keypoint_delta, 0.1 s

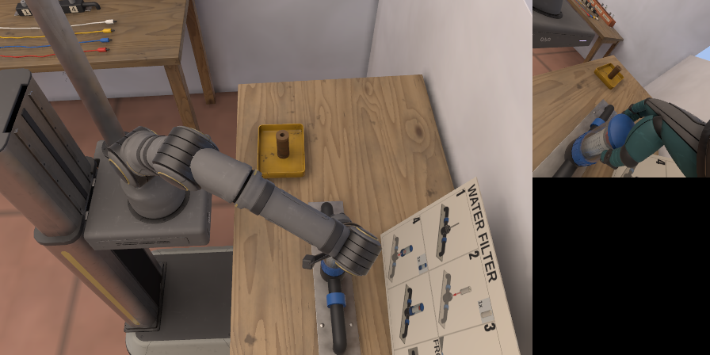R 91 881 417, 0 100 -1, 2 1 100, 47, tips 13 9 104, 18 68 105, 4 68 105. Base. Camera 1053, -5 83 55, 100 6 0

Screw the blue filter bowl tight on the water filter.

R500499500473501525529500478t501522496i499487498m500492498
